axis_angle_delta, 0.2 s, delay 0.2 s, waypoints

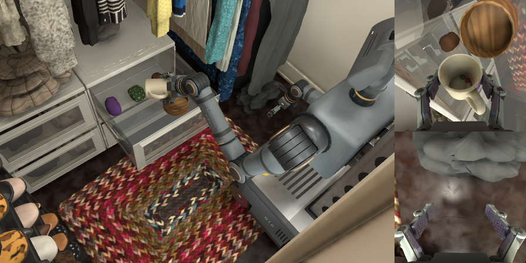R 388 -260 55, 25 4 -97, 5 -100 -3, 106. L 614 251 359, 70 14 -70, -67 45 -59, 77. Camera -84 706 1378, 39 -37 -85, -61 -79 6

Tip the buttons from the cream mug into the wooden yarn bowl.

right position: 0.0 0.0 0.0; rotation: -0.20 0.71 -0.68 0.5
left position: 0.3 -1.1 1.4; rotation: 0.71 -0.23 -0.66 18.8; gripper: 4.7
